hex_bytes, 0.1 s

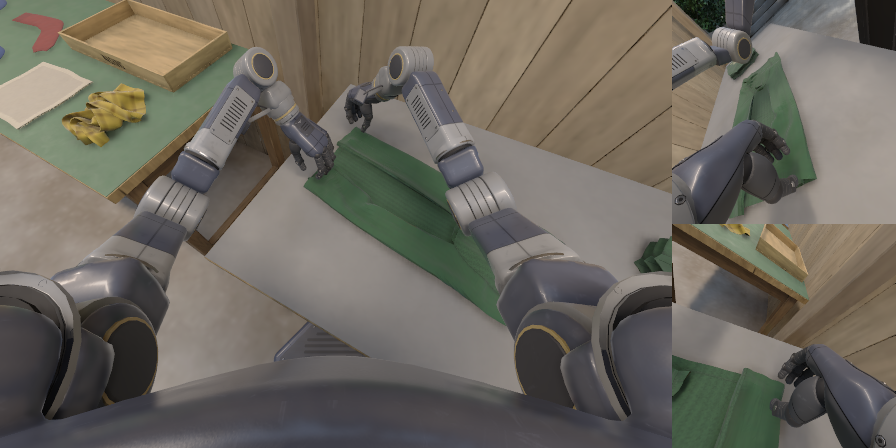R 63 500 588, 0 100 1, -62 -1 79, 31, tips 15 24 124, 21 70 125, 4 70 125, -12 71 122, -28 73 109. L -63 500 419, 0 100 -1, -88 0 47, 31, tips 15 -24 124, 21 -70 125, 4 -70 125, -12 -71 122, -28 -72 110. Base. Head 0 62. Camera 569, 0 88 47, 100 0 0

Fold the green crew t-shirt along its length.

7F683481E8038027C7A168008008008008008008008008008008008008008008007FF80182980080181CA03800800800800800800800800800800800800800800800800800800800800
